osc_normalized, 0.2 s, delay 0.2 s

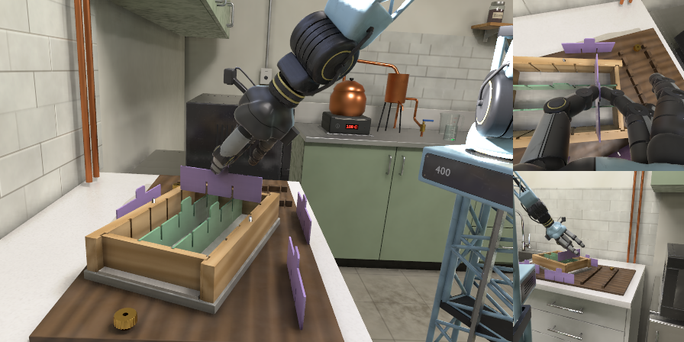R 622 -187 156, 37 -53 -76, -74 -67 10, 0, tips 0 -10 175, 30 95 176, 0 10 177, -30 103 174. Camera 865 461 331, -42 -87 -26, -90 42 6

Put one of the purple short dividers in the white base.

[0.001, 0.000, -0.034, 0.000, 0.000, 0.000, 1.00, 0.000, 0.000, 0.000, 0.000, 0.000, 0.000, 0.000, 0.000, 0.000, 0.000, 0.000, 0.000]
